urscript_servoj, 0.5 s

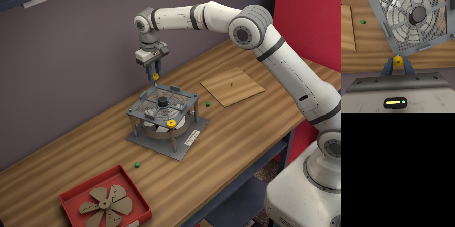R joints -14 42 63 0 75 -167, 706 163 178, 0 0 -100, -2 100 0, 28. Torso joints 481. Camera -188 773 941, 60 -44 -66, -66 -75 -9
servoj([-0.2477, 0.7389, 1.0941, 0.0006, 1.3052, -2.9153])
rq_move(189)
set_torso([0.481])

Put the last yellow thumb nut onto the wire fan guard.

servoj([-0.2475, 0.7436, 1.1137, 0.0006, 1.2792, -2.9153])
rq_move(211)
